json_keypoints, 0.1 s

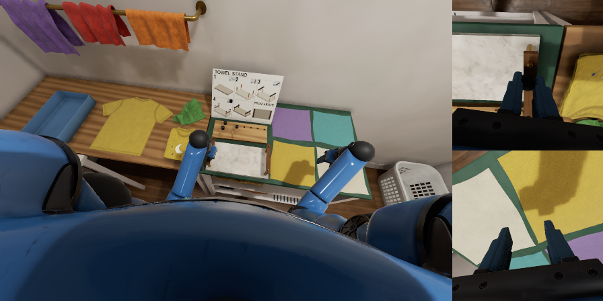R 426 -439 128, 19 -5 -98, 26 96 0, 50. L 386 140 117, 14 -2 -99, 18 98 0, 19. Base. Head 8 64. Camera 91 9 824, 43 6 -90, 14 -99 0
{"right": {"points": [402.8, -432.0, 245.1, 416.7, -472.2, 127.7, 435.1, -405.1, 127.5]}, "left": {"points": [369.6, 142.3, 236.3, 389.6, 159.0, 117.5, 382.5, 120.3, 117.4]}, "base": [0.0, 0.0, 0.000], "head": [0.139, 1.118]}

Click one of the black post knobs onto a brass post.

{"right": {"points": [402.9, -431.9, 245.1, 416.9, -472.1, 127.6, 435.3, -405.0, 127.4]}, "left": {"points": [366.0, 142.7, 235.1, 383.9, 149.9, 116.2, 380.3, 130.2, 116.2]}}
